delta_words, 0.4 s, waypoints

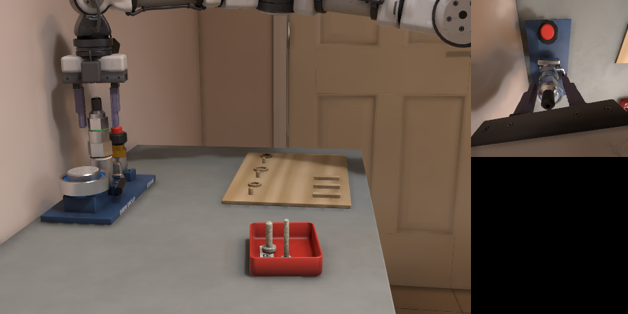R -260 203 1038, -1 100 0, 100 1 5, 50. Base. Camera 360, 0 26 97, 100 2 0

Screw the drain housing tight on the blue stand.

R right 0 ccw 54
